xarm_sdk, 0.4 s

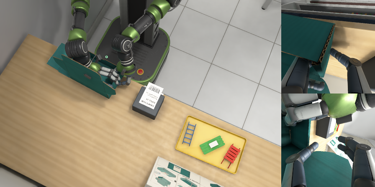R 533 163 132, 1 90 -43, -28 41 87, 50, tips 0 -34 145, 12 33 147, -12 32 146. L 489 156 30, 44 -23 -87, 9 97 -21, 3, tips 0 11 142, 12 -9 144, -12 -11 144. Base. Camera 954 470 1489, -30 -12 -95, -43 90 2
right.set_servo_cartesian([532.7, 162.9, 132.0, 116.3, 14.8, -173.3])
right.set_gripper_position(337)
right.move_thumb(0.0, -34.3, 145.2)
right.move_index(11.5, 33.3, 146.9)
right.move_middle(-11.5, 32.3, 146.1)
left.set_servo_cartesian([488.7, 155.8, 29.5, -166.6, 26.5, -179.3])
left.set_gripper_position(23)
left.move_thumb(0.0, 10.9, 142.4)
left.move_index(11.5, -8.9, 144.1)
left.move_middle(-11.5, -10.5, 143.8)
base.move(0.0, 0.0, 0.0)

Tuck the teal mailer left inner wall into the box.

right.set_servo_cartesian([535.2, 169.8, 105.2, 116.0, 15.0, -173.3])
right.set_gripper_position(336)
right.move_thumb(0.0, -34.6, 145.2)
right.move_index(11.5, 32.7, 146.1)
right.move_middle(-11.5, 32.7, 146.2)
left.set_servo_cartesian([488.5, 155.7, 29.7, -166.6, 26.5, -179.3])
left.set_gripper_position(1)
left.move_thumb(0.0, -13.1, 128.4)
left.move_index(11.5, 4.4, 138.6)
left.move_middle(-11.5, 10.3, 133.0)
